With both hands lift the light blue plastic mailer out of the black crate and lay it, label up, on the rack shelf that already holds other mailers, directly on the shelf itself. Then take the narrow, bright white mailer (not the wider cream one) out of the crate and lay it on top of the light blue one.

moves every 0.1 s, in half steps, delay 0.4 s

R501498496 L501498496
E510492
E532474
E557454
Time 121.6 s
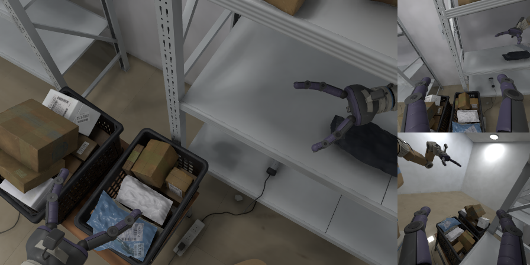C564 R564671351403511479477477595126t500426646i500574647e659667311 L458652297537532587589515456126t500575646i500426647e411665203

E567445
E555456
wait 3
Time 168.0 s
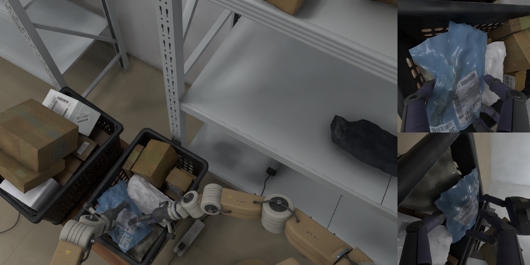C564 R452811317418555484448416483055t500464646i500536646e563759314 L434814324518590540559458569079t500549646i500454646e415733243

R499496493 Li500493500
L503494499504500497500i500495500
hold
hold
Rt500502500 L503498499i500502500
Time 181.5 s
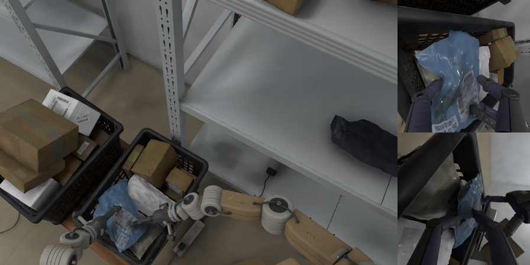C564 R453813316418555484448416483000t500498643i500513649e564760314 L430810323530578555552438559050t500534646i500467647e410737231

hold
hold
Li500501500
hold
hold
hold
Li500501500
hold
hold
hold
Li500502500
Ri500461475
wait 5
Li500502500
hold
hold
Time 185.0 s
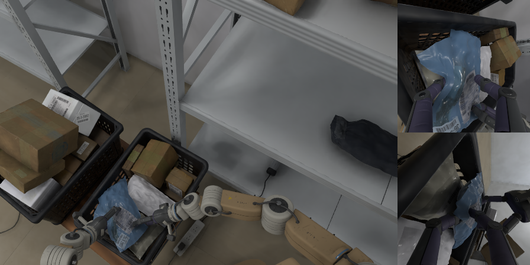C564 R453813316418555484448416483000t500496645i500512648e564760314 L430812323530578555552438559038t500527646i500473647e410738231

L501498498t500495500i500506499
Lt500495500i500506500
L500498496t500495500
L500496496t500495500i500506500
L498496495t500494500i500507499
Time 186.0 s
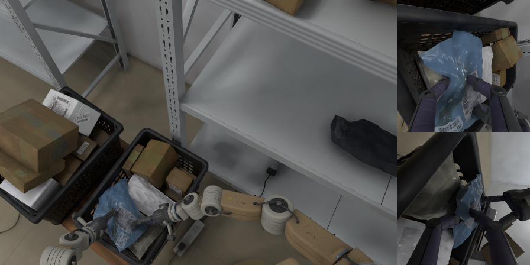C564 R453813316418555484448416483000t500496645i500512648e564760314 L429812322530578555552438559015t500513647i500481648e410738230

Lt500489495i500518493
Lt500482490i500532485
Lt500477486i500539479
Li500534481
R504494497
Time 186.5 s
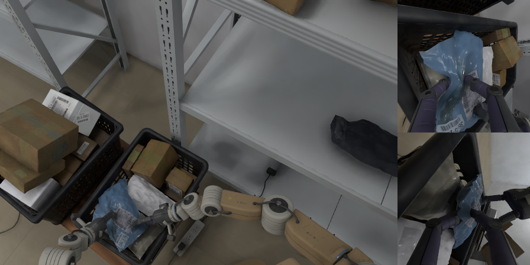C564 R453813316418555484448416483001t500496644i500514649e564760314 L429812322530578555552438559010t500508647i500482648e410738230

R503486499502500501500e495486496 L503486499e502496505
R503470499e493470492 L503470499e505488503
R503452499t500516491e492454489 L503452499e506478501
R504442497e494448490 L503442499e506470501
R504444497i500459474e494448490 L501442498e505468503
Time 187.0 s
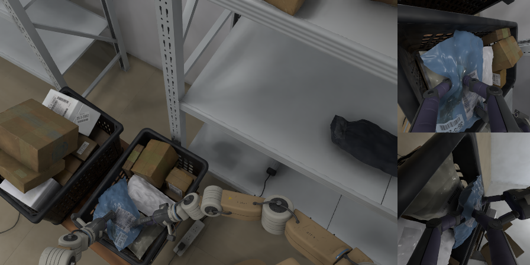C564 R453812316418555485448416483000t500499642i500514649e564760314 L429812322530578555552438559000t500505645i500488646e410738230

R504452497e492450489 L501450498e505468503
R504454497e491452487 L504454497e506468505
R504456500e491452487 L504456497e506468505
R504454500i500460475e491452487 L503454499e506468505
R505462498e488456483 L503462499e508472506
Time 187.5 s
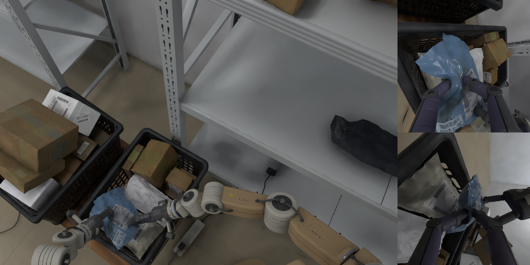C564 R453800316418554485448416483000t500500642i500515649e564747313 L429799322530578555552438559000t500505645i500488646e411730229

R504476497t500512494e487464481 L503476499e508480506
Le505496507
hold
R504498500 L504496497
hold
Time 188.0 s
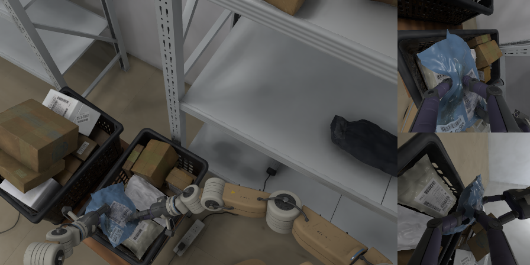C564 R453791316418555485448416483000t500503640i500515650e563736310 L429790322530578555552438559001t500505645i500488646e412722229

hold
hold
hold
hold
hold
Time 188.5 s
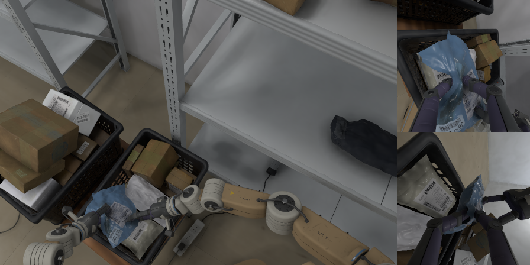C564 R453791316418554485448416483000t500503639i500516650e563736310 L429791322530578555552438559000t500505645i500488646e413723229

hold
Li500530483
hold
R505494498 L503492499
R513476500i500457473 L512474499502500496500
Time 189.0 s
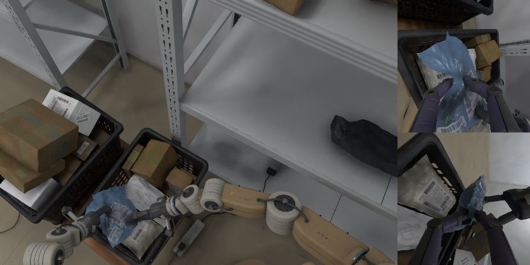C564 R453791316418554485448416483000t500504639i500516650e563736310 L429790322530578555552438559000t500506646i500490645e413723229

R525450503 L524450501505500494500
R540424508499498502500 L539424503509498491500
R549406513 L550406506510498489500
R555398515 L556398509511498487500
R558396517 L559394511511498487500
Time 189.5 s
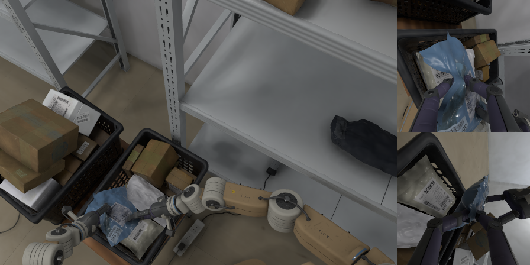C564 R455787317417554485448416483000t500504638i500517650e566735314 L431786322531577556551436558000t500507646i500491644e412721228

R560400518 L561398512511498487500
R561402521499498502500 L562402514512498488500
R564402524 L566404516512498488500
R567402526499500502500e553446528 L569404518512498488500
R570408529 L570410520512498488500
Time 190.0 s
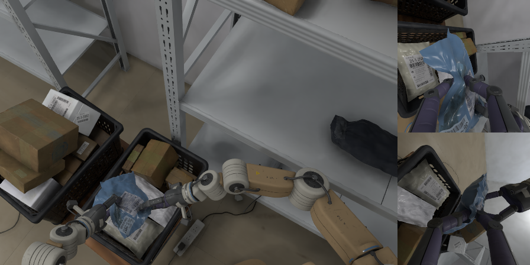C564 R468762321417554485449416483000t500505638i500517650e582727326 L444762325537568564542427554000t500507646i500491644e411716226

R574412531498500499500 L575412525512500488500
R577418535498502499500 L577418528512500488500
R579422538 L582422533511498490500
R583432540498502499500 L583432535511498492500e527472560
R589434545498504499500 L587436540511498492500e535474566
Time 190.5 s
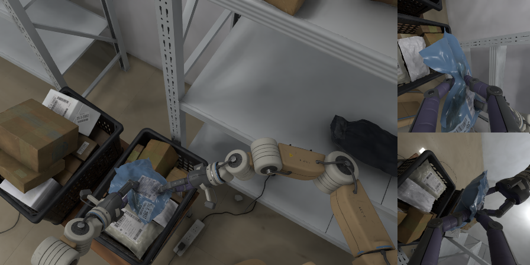C564 R485739328416553485450415483000t500505638i500517650e597715333 L462739330541557571534418546000t500507646i500491644e412711232

R592444549498504499500 L592444544511498492500
R592452553498504499500 L595452548511498492500
R593468556499506497500 L593468551508500493500i500527486
R594474558499506497500 L594476554508500493500
R593484560498508499500 L593486556507500495500
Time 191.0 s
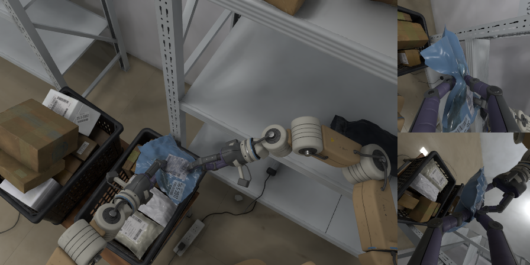C564 R507722340416553488449415485000t500505638i500518651e614706334 L483721341544547576526412539000t500508646i500492643e420705247

R597492562498508499500 L596492559507498495500
R596498564499508497500 L594498563506498496500
R593502565499508497500 L594504563506500496500
R590508563499508497500e535472483 L590510563506500496500
R590512563499508497500e529470485 L588516562506500496500
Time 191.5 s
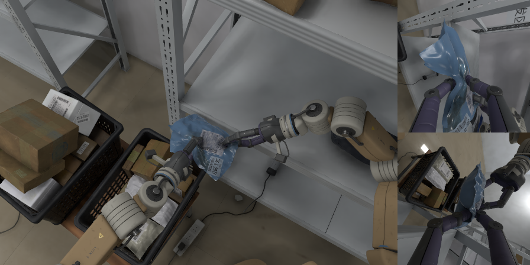C564 R531717356416554493447416490000t500505638i500518651e629702332 L508716356546540579521409535000t500508646i500493642e437703265

R582516560499508497500e514472489 L579520558506498496500
R572522554501506498500e499476493 L570524553506498496500
R557526547501504498500 L554530548
R547530540501504498500 L544534541504500497500
R532532531 L532534531
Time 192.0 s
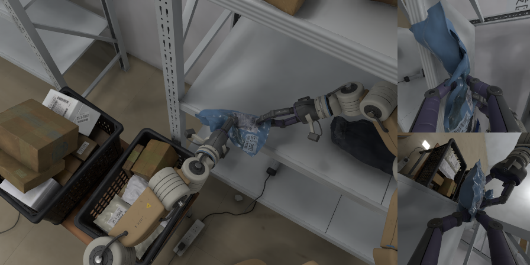C564 R554720373416555498445417494000t500505638i500517651e639697328 L532720373547536580518407531000t500508646i500494642e460705277

R520532523501502498500 L523532522
R511528514501502498500 L514526513
R506524510 L507524508503500499500
R503514504 L503514504
R499506497
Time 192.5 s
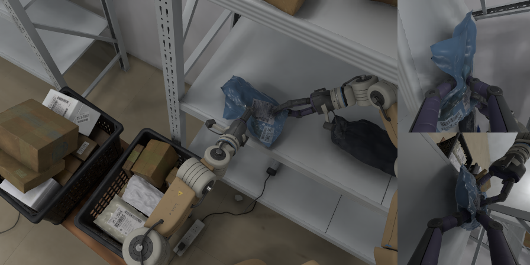C564 R566728384417555500445417496000t500505638i500517650e636695328 L543729384548534581517406530000t500508646i500494643e476709281

hold
hold
R498496495
Rt500512494
Rt500513493
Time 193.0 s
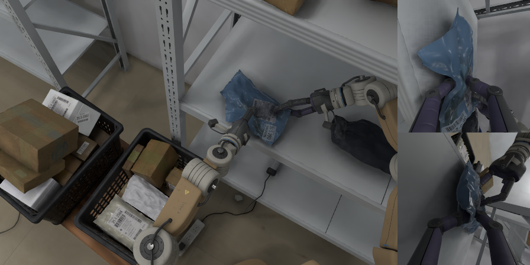C564 R567732386417556501444417496000t500504639i500516650e635696329 L544732386548533581517406529000t500508646i500493643e480711281

L497496492
hold
L496498494
Rt500515491
hold
hold
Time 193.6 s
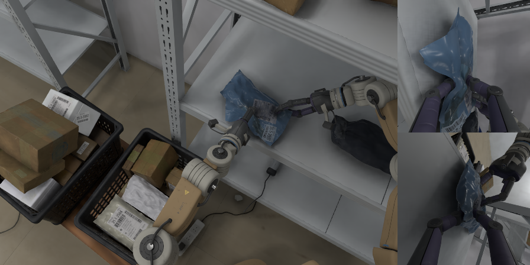C564 R567732387417556501444417496000t500501642i500515650e635696329 L544732385548533581517406529000t500508646i500493643e479711281

hold
hold
L498496495500500500500
hold
Lt500476486
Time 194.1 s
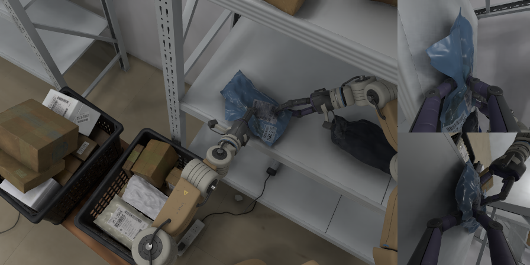C564 R567732387417556501444417496000t500500642i500516650e635696329 L544733385548533581517406529000t500508646i500494643e479711281

hold
Rt500514492i500458474 Lt500477486i500525486
Rt500502498i500471483 Lt500488492i500514493
Rt500480504i500497494 L500494496t500510499i500490502
Rt500471505i500518497 Lt500526500i500473504
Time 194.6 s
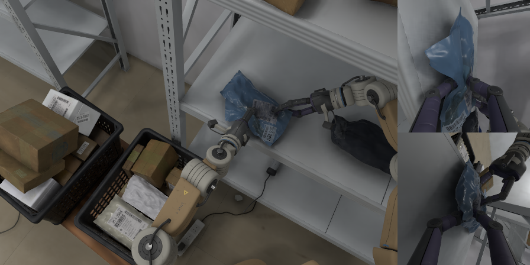C564 R567732387417556501444417496000t500501641i500516650e635696329 L543733385548534581517406529000t500509647i500493643e479711281

Rt500468502i500526499 L498494495t500526500i500472503
Rt500474500i500524500 L498494495t500520499i500476500
Rt500482499i500510500 Lt500507499i500481499
Rt500491499i500502500 L498500495t500500499i500482499
L498502495t500498500i500483499
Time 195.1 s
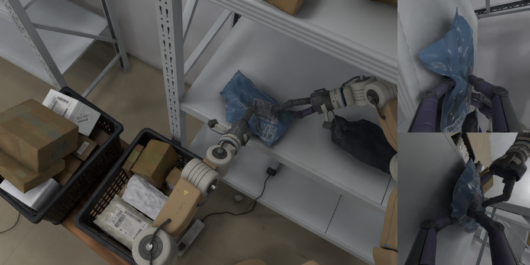C564 R567732387417556501444417496028t500477646i500521646e635696329 L544732385548534581517406529034t500526647i500476647e479711281

L497502496i500484500
Rt500495501 L496502494i500484500
R504502495 L494504490i500484500
R512500494t500495502 L492504485
R520500494t500495502 L488504479
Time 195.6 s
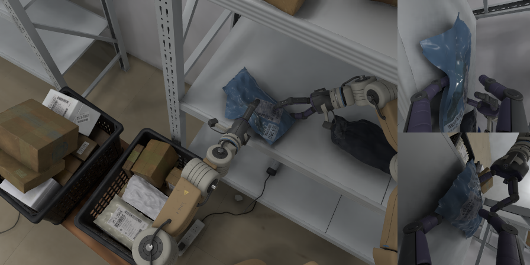C564 R567732386417556501444417496059t500461645i500536646e635696329 L544730385548533581516406529054t500537645i500466646e480710281

R528500493 L484504473
R537498491t500496501 L479504465
R546494491 L476502457
R550482493e507476490 L471500450i500488500
R547466494t500497500e498464490 L469494445
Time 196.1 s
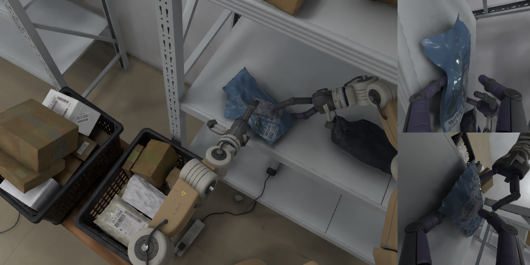C564 R570732386417556501444417496057t500462646i500536646e636695328 L542730383548533581517406529058t500537646i500463646e474711280

R534444494t500502499 L470476448i500494500
R517428493t500504499 L473458454i500503500
R505422494t500504499 L482442469i500510500
R503424495t500503500 L491436482i500511500
R501436494 L497442492
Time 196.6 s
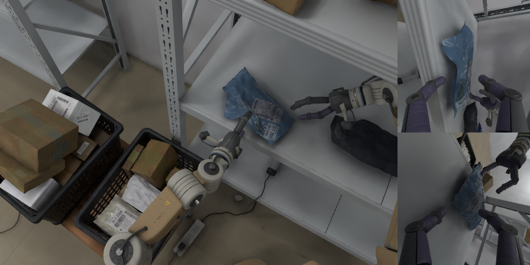C564 R582726386417556501444417496060t500459647i500536646e638689326 L535728371547533581517406529068t500537646i500452646e459712277

R498452495 L498456495
R498474495 L497474496
R498490495
L500496496
hold
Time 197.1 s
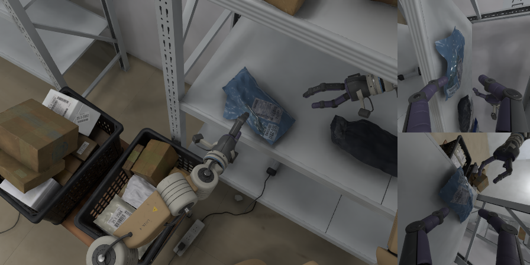C564 R584709386417556501444417496056t500464646i500536646e632678324 L533715367548533581517406529058t500537646i500463646e457704276

hold
hold
R496498494
R495498493
R495498493
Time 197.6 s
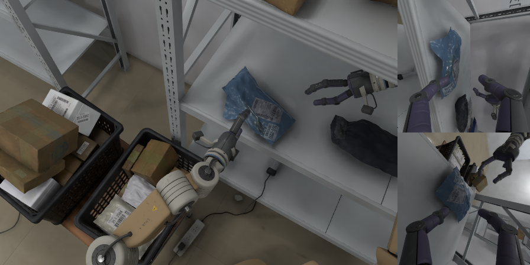C564 R584708386417556501444417496056t500464646i500536646e631677323 L533714367548534581517406529057t500537646i500463646e457703276

hold
hold
hold
R498498495 L480516490496496505500t500503500i500498500
L460536481489494508500
L440556473483492512500i500498500
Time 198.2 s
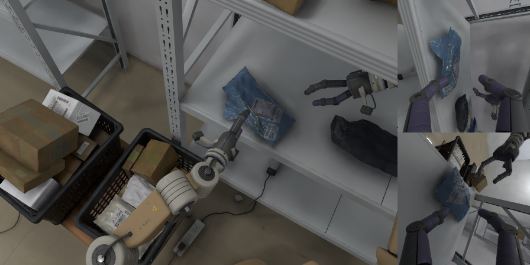C564 R583708385417556501444417496056t500464646i500536646e632677323 L533714367548534581517406529057t500537646i500463646e457703276

L431568469480490515500
L426572469479488516500
L424572468479488516500
L424574468481490517500
L425574466481490517500
L424574468478490518500
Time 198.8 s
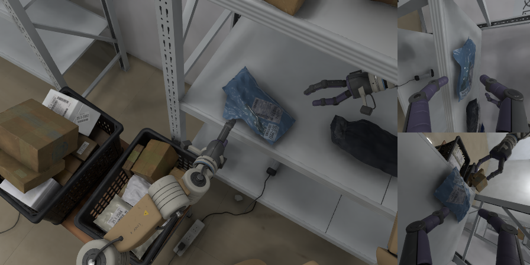C564 R583708385417556501444417496056t500464646i500536646e632677323 L520727362539547579523412541062t500540646i500462646e449705273

L426572469481490517500
L424574468481490517500
L424574468481490517500
L424574468481492517500
L426574469482492518500
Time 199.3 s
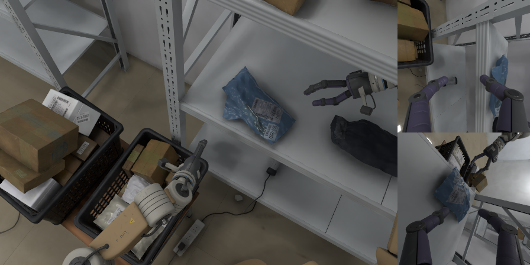C564 R583708385417556501444417496056t500464646i500536646e632677323 L500747354523565572531425559062t500540646i500462646e442708269

L426574469482492518500
L426572469482492518500
L423572470482494518500
L423574470483494516500
L426574469483494516500
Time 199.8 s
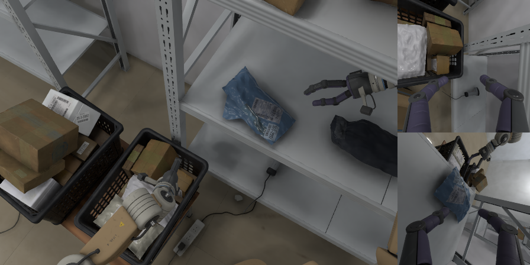C564 R583708385417556501444417496056t500464646i500536646e632677323 L480768346506579562536441572062t500540646i500462646e437713265

L426572469485494517500
L441558476488496516500
L456544481492496512500
L477520489495498506500
hold
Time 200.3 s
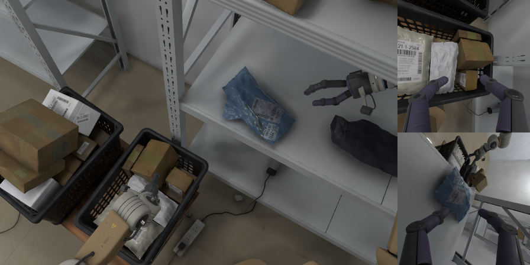C564 R583708385417556501444417496056t500464646i500536646e632677323 L460788338491587548539458582062t500540646i500462646e434718263

L499496497
hold
hold
hold
L501498498
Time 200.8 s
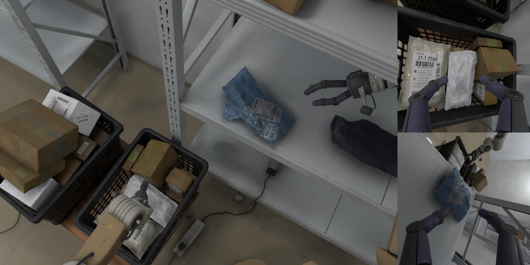C564 R583708385417556501444417496056t500464646i500536646e632677323 L452796335484589543541466585062t500540646i500462646e434720262

L502498501
hold
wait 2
L502510496501502498500
L507524495501504498500
L510540494504508497500
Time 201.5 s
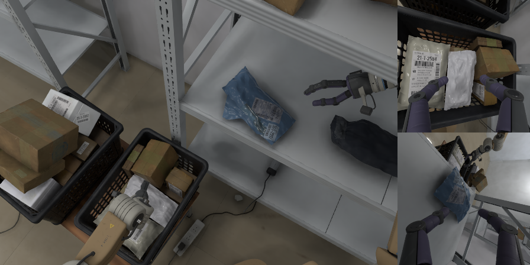C564 R583708385417556501444417496056t500464646i500536646e632677323 L453796336484589543540466585062t500540646i500462646e434720263

L512548494504510495500
L510554494504510495500
L510554494502508496500
L508554493504506497500
L506554496504504495500
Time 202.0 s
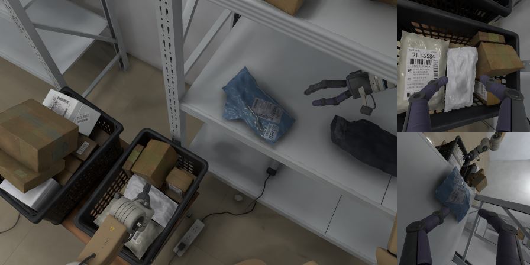C564 R583708385417556501444417496056t500464646i500536646e632677323 L455804335487588545544464582062t500540646i500462646e434725261

L502554496
L501552498506502496500
L505536504509500495500
L510520511512500493500i500499500
L514502518516500490500
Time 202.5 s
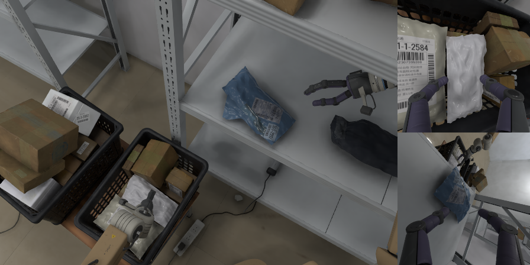C564 R583708385417556501444417496056t500464646i500536646e632677323 L457819335492588547547461580062t500540646i500462646e435734259

L514490518518500491500
L509482513518500491500t500500501
L507480508515500492500
L505482504512500493500
L503484504509500495500
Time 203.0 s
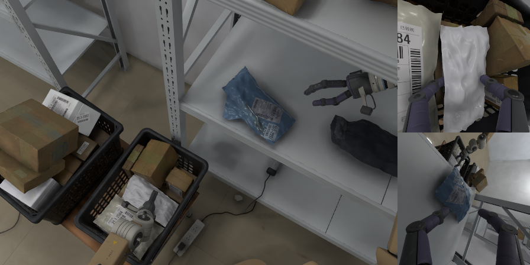C564 R583708385417556501444417496056t500464646i500536646e632677323 L459823339498582556544450575063t500540646i500461646e435739256

L502490501
hold
hold
L498496499501500498500i500502501
Lt500495499i500505500
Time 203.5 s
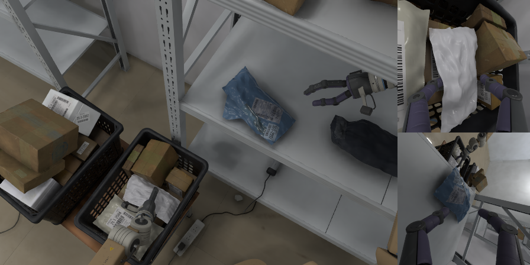C564 R583708385417556501444417496056t500464646i500536646e632677323 L461820341501577563541442570064t500540647i500459646e432739253

L499496497
Lt500495500
L498498495503500499500t500495500i500505500
L498498495t500495500i500505500
L498498495t500495500i500505500
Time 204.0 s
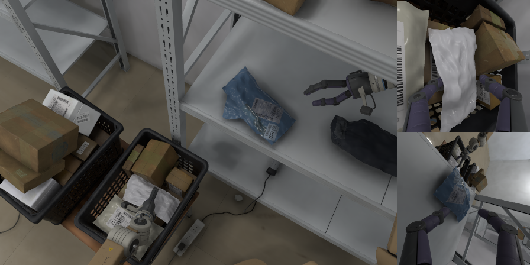C564 R583708385417556501444417496056t500464646i500536646e632677323 L460820341502577564541441570059t500536646i500461647e432739253

L498498495t500495500i500505500
L498498495503500499500t500495500i500505500e499496502
L499498493t500495500i500505500
L498496495t500495500i500506500
Lt500495500
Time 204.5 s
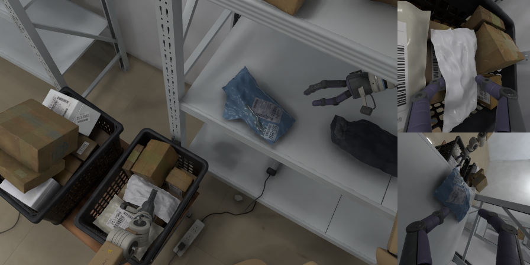C564 R583708385417556501444417496056t500464646i500536646e632677323 L460820340502576564541440569048t500529646i500465647e431739252

L497498496501500498500t500495500i500506499
L498498495t500495500i500506499
L498498495503500499500t500495500
L498496495t500495500i500505500
L498498495t500495500i500505500
